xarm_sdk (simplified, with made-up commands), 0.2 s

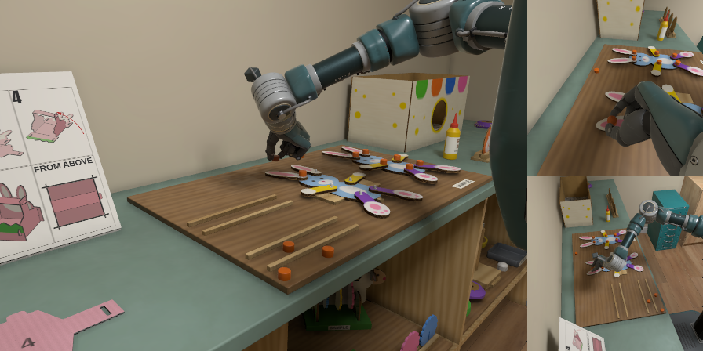R 673 -258 71, 57 -9 -82, -15 -99 0, 5, tips 15 33 124, 15 62 125, 6 44 69, -10 41 61, -22 40 55. Base. Camera 19 417 312, 69 -66 -30, -69 -72 1
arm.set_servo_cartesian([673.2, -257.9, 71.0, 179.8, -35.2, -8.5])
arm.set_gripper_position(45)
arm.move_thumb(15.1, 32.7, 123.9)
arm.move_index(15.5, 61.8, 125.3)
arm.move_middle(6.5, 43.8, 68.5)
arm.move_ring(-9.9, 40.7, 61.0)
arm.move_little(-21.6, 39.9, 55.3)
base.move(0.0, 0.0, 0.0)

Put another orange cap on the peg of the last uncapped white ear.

arm.set_servo_cartesian([636.6, -299.8, 65.1, 179.5, -34.7, -12.3])
arm.set_gripper_position(0)
arm.move_thumb(16.1, 37.8, 122.9)
arm.move_index(16.3, 55.9, 123.2)
arm.move_middle(6.5, 43.8, 66.5)
arm.move_ring(-9.9, 41.7, 59.0)
arm.move_little(-21.6, 40.9, 53.3)
base.move(-0.1, 0.0, 0.0)
